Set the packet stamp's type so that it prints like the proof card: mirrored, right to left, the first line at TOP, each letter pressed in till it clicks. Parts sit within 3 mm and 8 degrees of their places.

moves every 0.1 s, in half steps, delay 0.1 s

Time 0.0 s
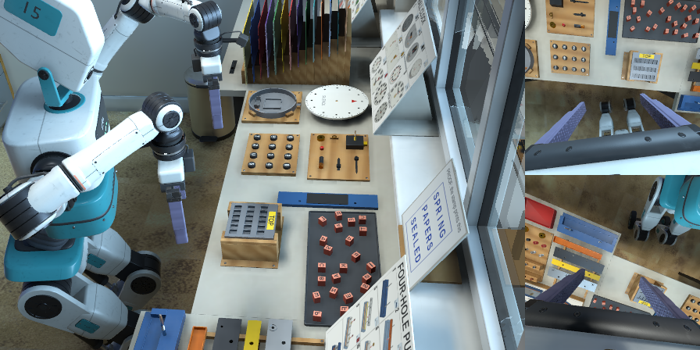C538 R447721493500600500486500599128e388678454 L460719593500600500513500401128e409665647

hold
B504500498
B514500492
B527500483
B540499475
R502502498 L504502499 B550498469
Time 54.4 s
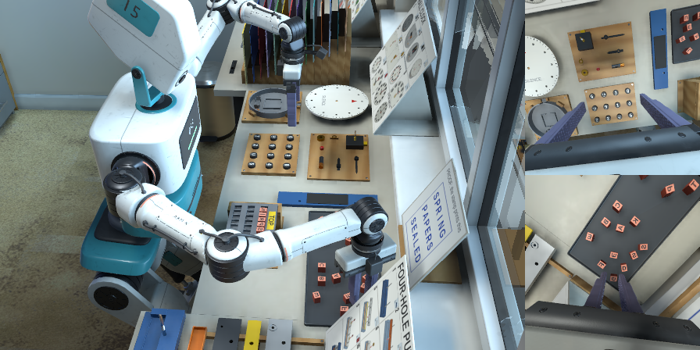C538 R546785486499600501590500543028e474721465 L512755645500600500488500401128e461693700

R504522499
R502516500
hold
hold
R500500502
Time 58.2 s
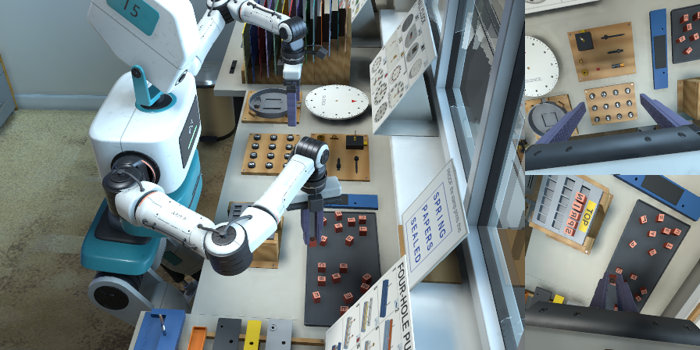C538 R517771527501600499599500517017e474717465 L512755645500600500488500401128e461693700

R424492602502520502500
R426494604502520500500
R426500600502520500500
R432500591502518502500
R441500576502518502500
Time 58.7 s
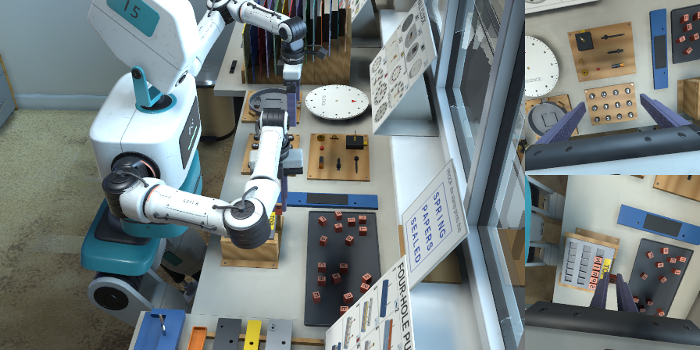C538 R497769555500600500600500498017e483713480 L512755645500600500488500401128e461693700

R459508555502514500500
R475516534502508500500
R489522514
R497522504
R500520500
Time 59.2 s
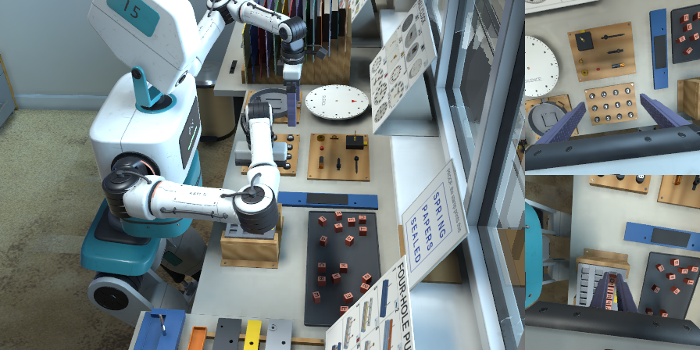C538 R489773565500600500599500490017e488713491 L512755645500600500488500401128e461693700

R500514500
R502508500
hold
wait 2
R500502500
R498504500
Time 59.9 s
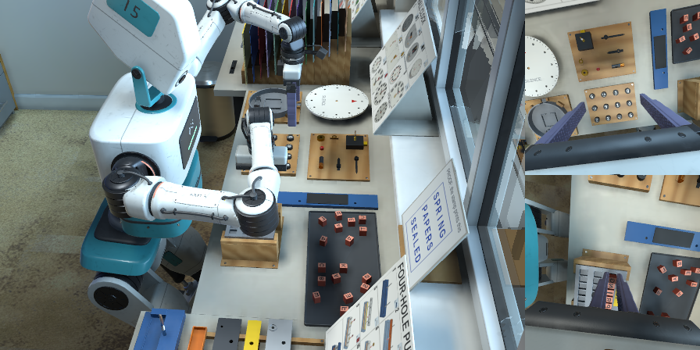C538 R489775566500600500599500490018e488715491 L512755645500600500488500401128e461693700

R498506500
R500508500
R500510500
R500510500
R500510500
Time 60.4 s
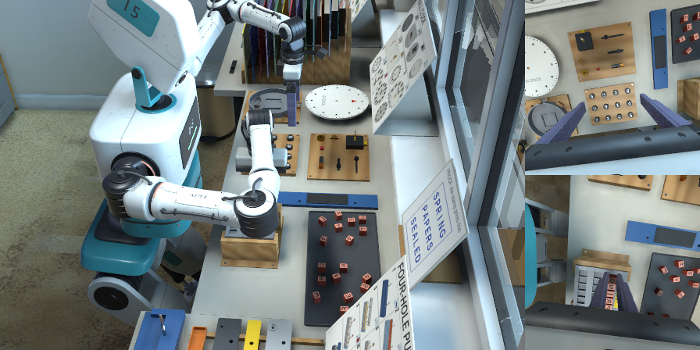C538 R489777566500600500599500490018e488716491 L512755645500600500488500401128e461693700

R500510500
R500512500
R500516500
R500518500
hold
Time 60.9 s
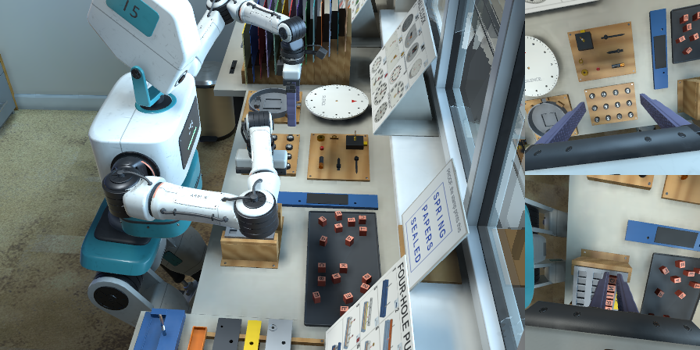C538 R489778566500600500599500490018e488717491 L512755645500600500488500401128e461693700

hold
R500508500
R500504500500500500510
R500502500500500500507
hold
hold
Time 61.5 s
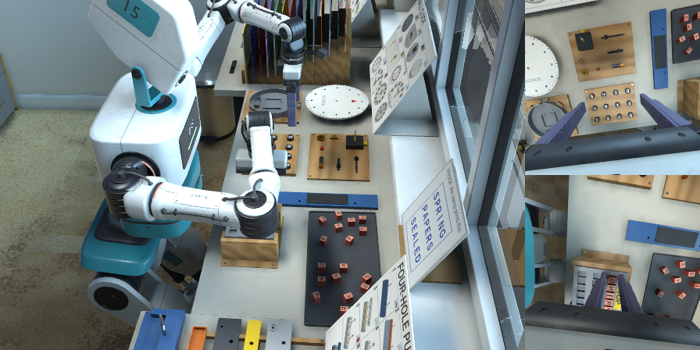C538 R489778566500600500599500490028e488717491 L512755645500600500488500401128e461693700

R500496500
R500480500
R502466498500502500510
R511468496500516500500
R524478492500532500503
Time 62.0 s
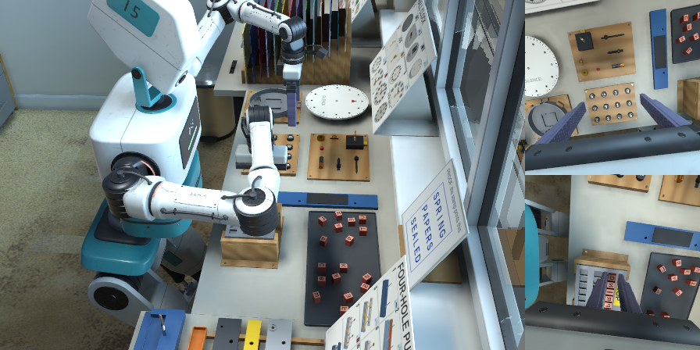C538 R489774565500600500599500488025e488715491 L512755645500600500488500401128e461693700

R547490486500554500500
R569496478500574500500
R580500474500584500500
R582502473500584500500
R582508475500584498500
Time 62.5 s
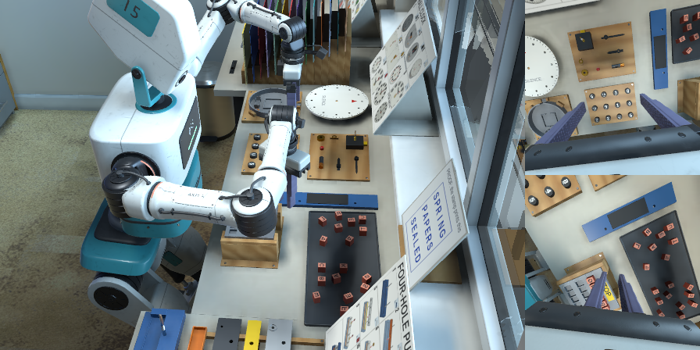C538 R505772560499600500573501432028e487713488 L512755645500600500488500401128e461693700

R582514475498584498500
R582522475498582500500
R582528475500582498500
R584532473500584498500
R582536475500582498500
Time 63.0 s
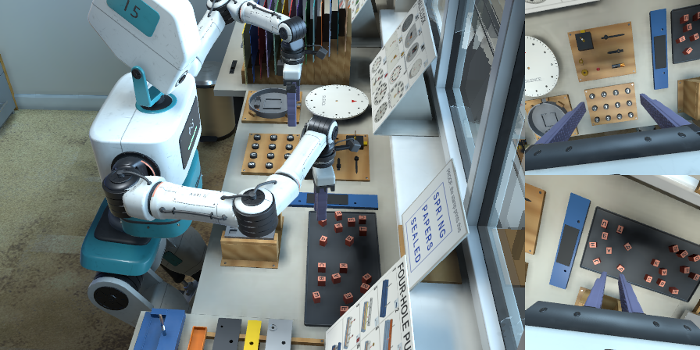C538 R528777553499600500502500400028e487715489 L512755645500600500488500401128e461693700

R573536477498580498500
R563532479498576498500
R545524486500556498500
R528516493500534498500
R513518498500516498500
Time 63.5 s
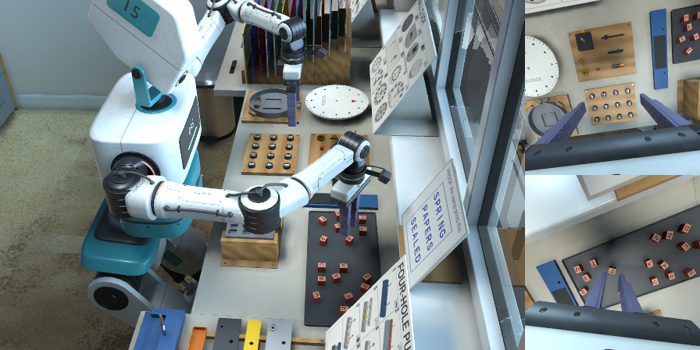C538 R544785547499600500441500419028e489719496 L512755645500600500488500401128e461693700

R504524501
R500518500
hold
hold
R500500502
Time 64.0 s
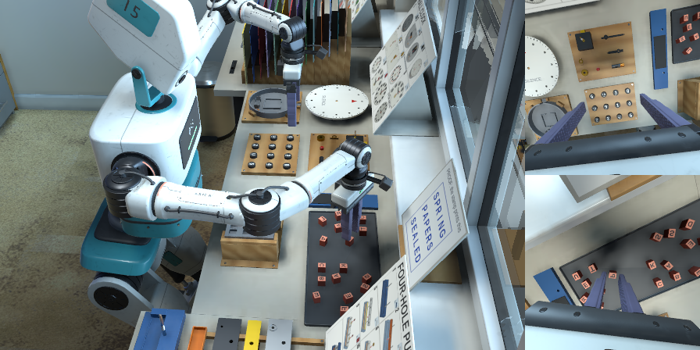C538 R545789547500600500438500422028e490721496 L512755645500600500488500401128e461693700

hold
R500504500
R500514500
R500522500
R500524500
R498520500
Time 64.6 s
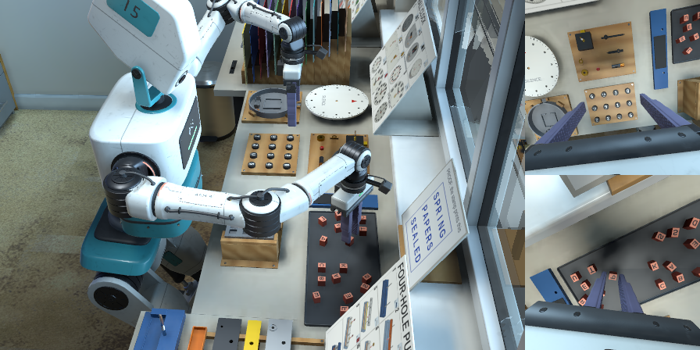C538 R545792547500600500438500422028e490722496 L512755645500600500488500401128e461693700

R498514500
R500508500
hold
hold
R500500500500500500472
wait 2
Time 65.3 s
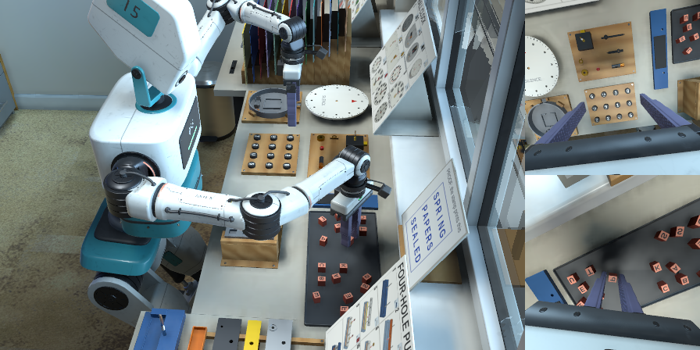C538 R545795547500600500438500422028e490724496 L512755645500600500488500401128e461693700

hold
hold
hold
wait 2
R500488500
R500474500
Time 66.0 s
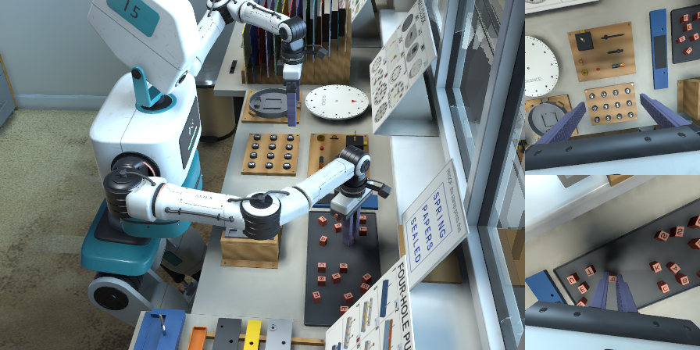C538 R545795547500600500438500422017e490724496 L512755645500600500488500401128e461693700

R500462500
R498456500498498500500
R488458500498486500500
R470462496500468500500
R442460495500444502500
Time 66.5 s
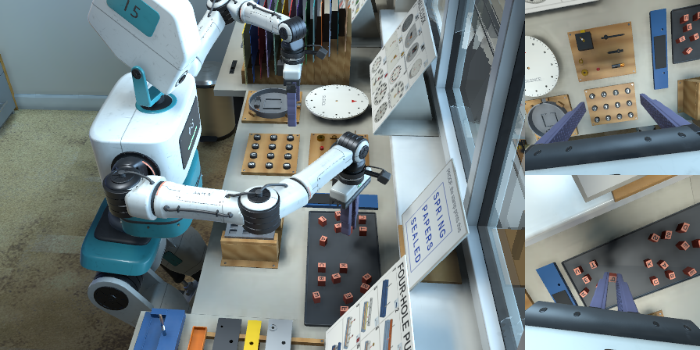C538 R543784547501600500444500417017e489719495 L512755645500600500488500401128e461693700

R418454493500426502500
R406452493500418502500
R402456492500416502500
R400464491499416504500e476482453
R398474491499416504500e477484459
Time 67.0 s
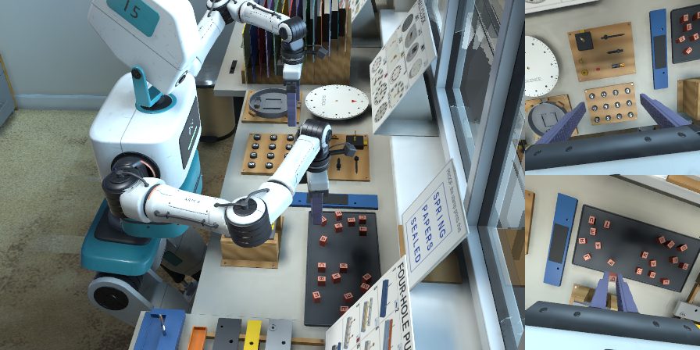C538 R520772545502600500512500401017e484714481 L512755645500600500488500401128e461693700

R400484491499416504500
R400492491499416504500
R400496491500414502500
R402500492500416502500
R410502493499418504500
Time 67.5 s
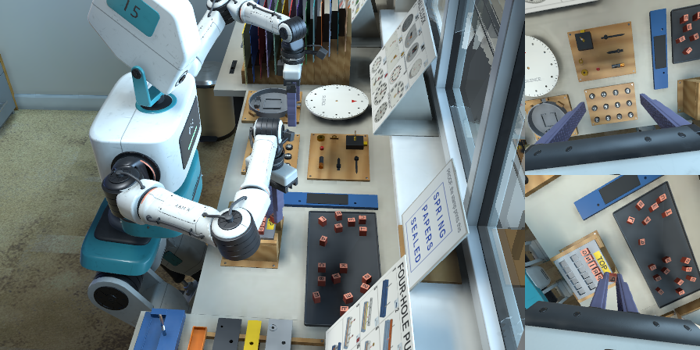C538 R493769543502600500580499440017e478712471 L512755645500600500488500401128e461693700

R421504495499424504500
R443508498500442502500
R466516498500464502500
R486522499500484502500
R496524501
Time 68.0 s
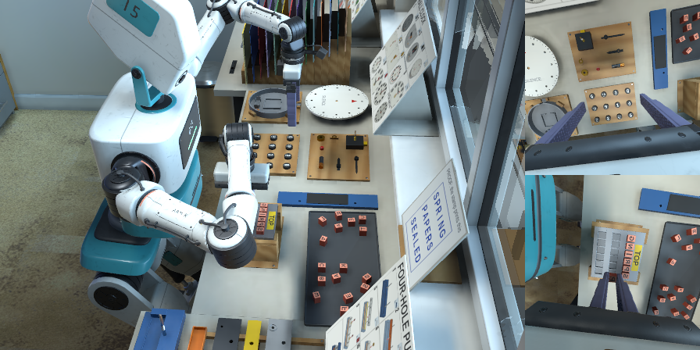C538 R477771542500600500599500489017e476714468 L512755645500600500488500401128e461693700

R500520500
R500514500
R500508500
hold
hold
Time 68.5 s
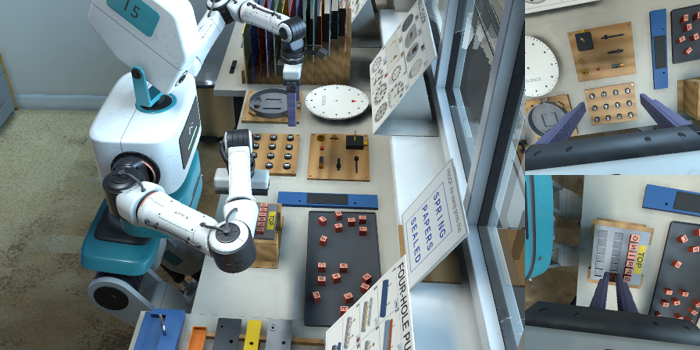C538 R477775542500600500599500489017e476717468 L512755645500600500488500401128e461693700

hold
R500502500
R500504500
R500506500
R500508500
R500510500
R500510500
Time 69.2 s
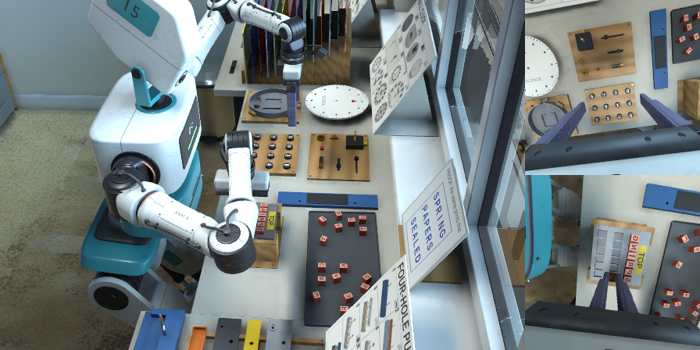C538 R477777542500600500599500489017e476718468 L512755645500600500488500401128e461693700

R500510500
R500510500
R500512500
R500516500
R500518500
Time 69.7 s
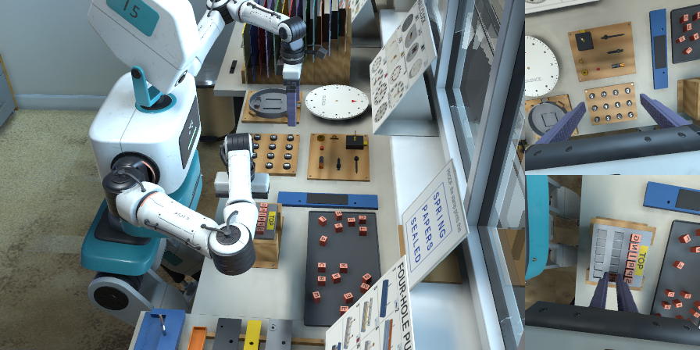C538 R477778542501600500599499489018e476719468 L512755645500600500488500401128e461693700

hold
hold
R500508500
R500502500500500500510
R500502500500500500507
hold
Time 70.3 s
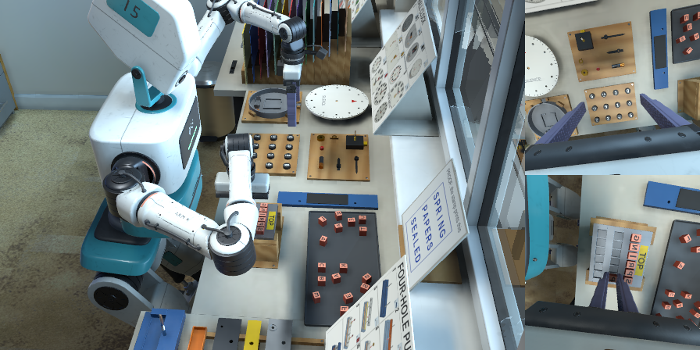C538 R477778542500600500599500489018e476719468 L512755645500600500488500401128e461693700

hold
R500496500
R500480500
R502466500500502500503
R509468504500514500500e502474502
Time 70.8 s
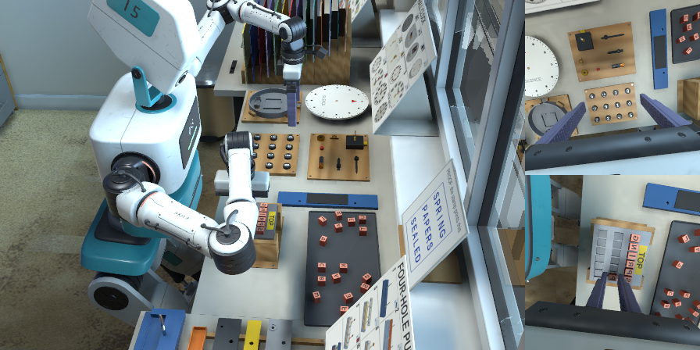C538 R477776542500600500599500489025e476718468 L512755645500600500488500401128e461693700

R521478506500532500500
R539490511500556500500
R556496517500574500500
R566500518500584500500
R568500519500586500500
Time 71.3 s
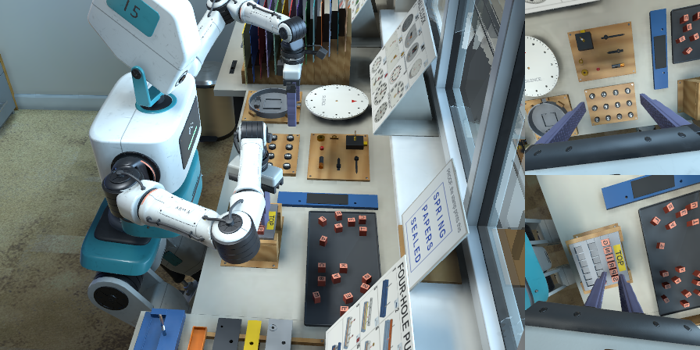C538 R487771545500600500583500445028e478714470 L512755645500600500488500401128e461693700

R568500519500584498500
R567500521500584498500
R569502521500586498500
R570504519500586498500
R568510519500584498500
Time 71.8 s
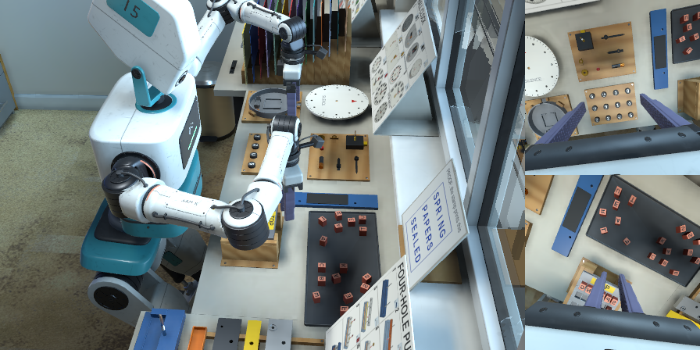C538 R506772550499600500517500401028e483713479 L512755645500600500488500401128e461693700

R567516521500584498500e516498536
R567522521500584498500e515498537
R570526519500584498500
R568532519500584498500
R565536520500584498500
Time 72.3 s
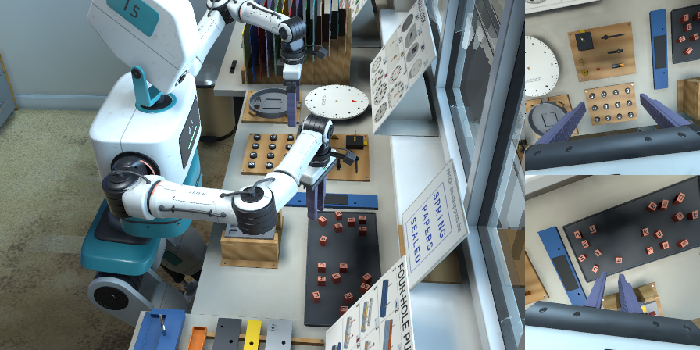C538 R525777555499600500440499420028e487713489 L512755645500600500488500401128e461693700

R561534520500584498500
R552532516500578498500
R537522511500556498500
R523516506500534498500
R512520502500516498500
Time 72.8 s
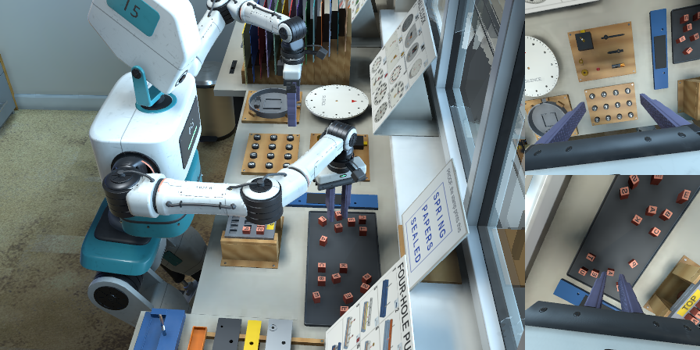C538 R538785559499600500404500473028e491717501 L512755645500600500488500401128e461693700

R502524500
R500516500
R500506500500500500500
hold
hold
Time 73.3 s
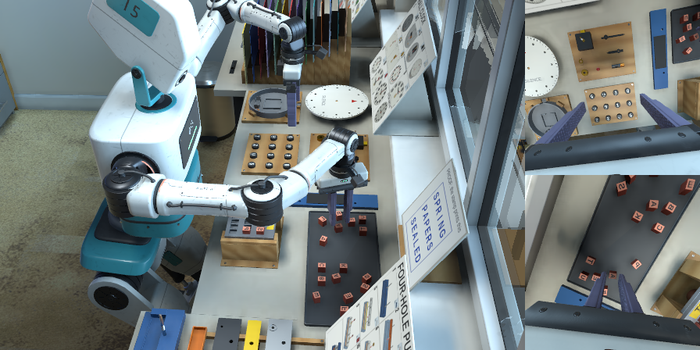C538 R539789559500600500403500478028e491719502 L512755645500600500488500401128e461693700

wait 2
R498508498
R498518498
R500522498
R500522500
R500516502
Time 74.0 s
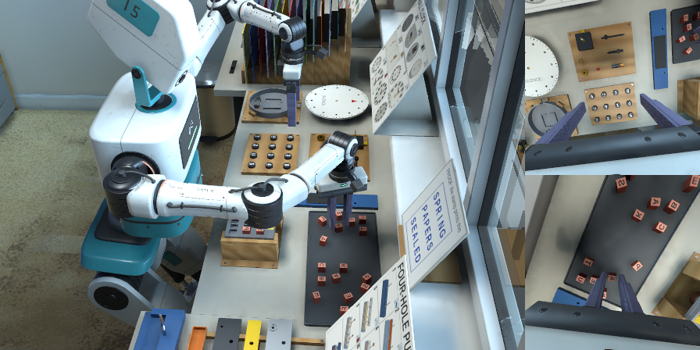C538 R539793559500600500403500478028e491720502 L512755645500600500488500401128e461693700

R500510500
hold
R500502500
R500500500500500500472
hold
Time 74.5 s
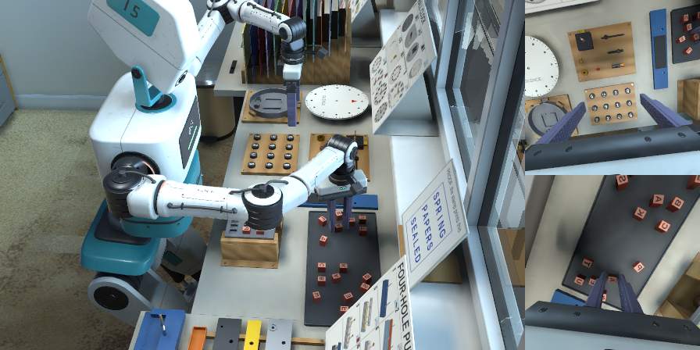C538 R539795559500600500403500477028e491722502 L512755645500600500488500401128e461693700

R500500500
hold
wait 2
R500488500
R500476500
R500462500
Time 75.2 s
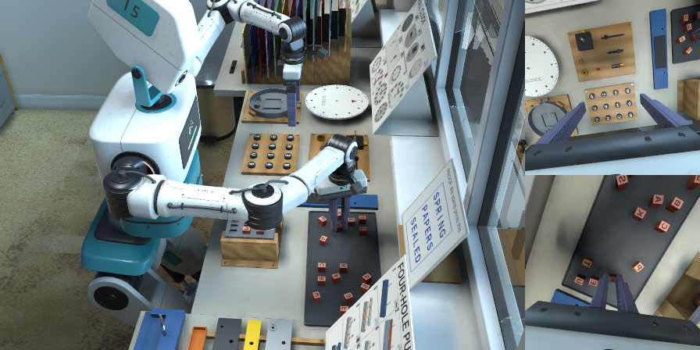C538 R539794559500600500403500477017e491721502 L512755645500600500488500401128e461693700

R498454500500498500500
R492458499500486500500
R480466496500468500500
R461466493500444500500
R445460488498424500500
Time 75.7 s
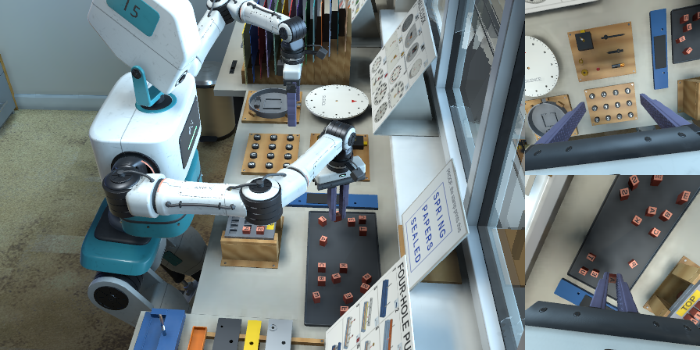C538 R537783559500600500406500466017e490716499 L512755645500600500488500401128e461693700

R435458486498416502500
R432460485499416504500
R433464487500416502500
R431470487500414502500
R431478487500414502500
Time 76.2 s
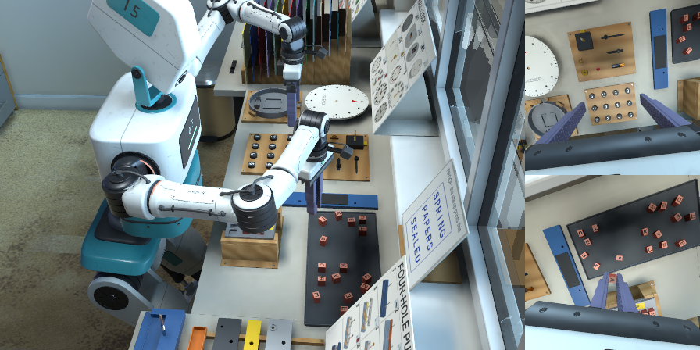C538 R520773555501600500456500410017e487711488 L512755645500600500488500401128e461693700

R434484486500416502500
R434490486500416502500
R431496487500414502500
R431500487500414502500
R434500486498416502500
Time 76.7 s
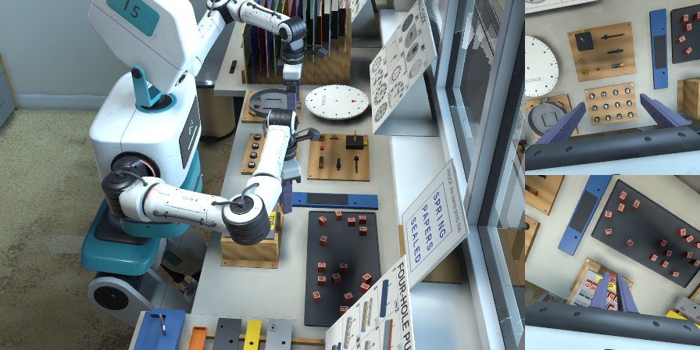C538 R501769552501600500535500406017e483711479 L512755645500600500488500401128e461693700

R434500486500416502500
R433502487500416502500
R439502489500418502500
R449502490498424502500
R463508493500442502500
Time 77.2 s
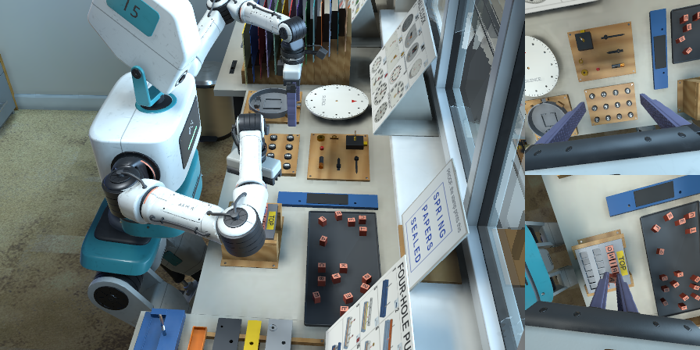C538 R483769548501600500592499460017e480713474 L512755645500600500488500401128e461693700

R476514496500464502500
R490520498500484502500
R498524500
R500520500
R500514500
